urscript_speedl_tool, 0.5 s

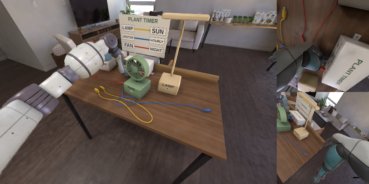R 421 138 250, 0 100 0, 7 0 100, 119, tips 21 -14 152, 30 130 154, 6 130 155. L -20 392 693, 86 40 32, 26 -88 39, 0, tips 27 -74 142, 31 -96 158, 9 -54 93. Base. Camera 452, 0 66 75, 100 0 0

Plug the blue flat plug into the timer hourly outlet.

speedl(in_tool([0.000, 0.000, 0.000, 0.00, 0.00, 0.00]), a=5) # right
rq_move(0) # right
set_thumb([0.000, 0.000, 0.000]) # right
set_index([0.000, 0.000, 0.000]) # right
set_middle([0.000, 0.000, 0.000]) # right
speedl(in_tool([-0.013, -0.011, -0.021, 0.02, -0.01, 0.19]), a=5) # left
rq_move(255) # left
set_thumb([0.000, 0.000, 0.000]) # left
set_index([0.000, 0.000, 0.000]) # left
set_middle([0.000, 0.000, 0.000]) # left
set_base([0.000, 0.000, 0.000])
